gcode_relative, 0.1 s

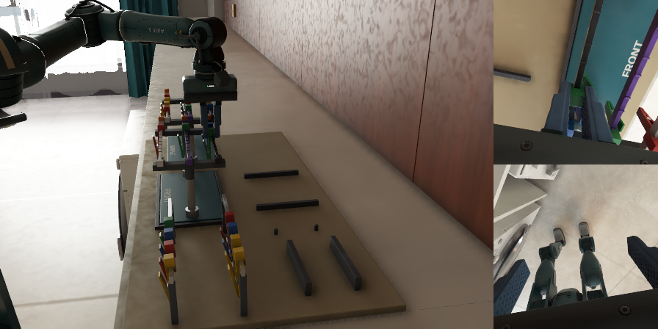R 395 -133 258, 0 0 -100, 0 -100 0, 110. L 233 581 157, -1 0 -100, -72 -69 1, 14. Base. Camera 878 -189 481, -54 75 -37, 82 58 -2

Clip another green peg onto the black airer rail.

T2 G91 G1 X0.1 Y0.3 Z-4.4 A0.0 B0.0 C0.0 S0.0
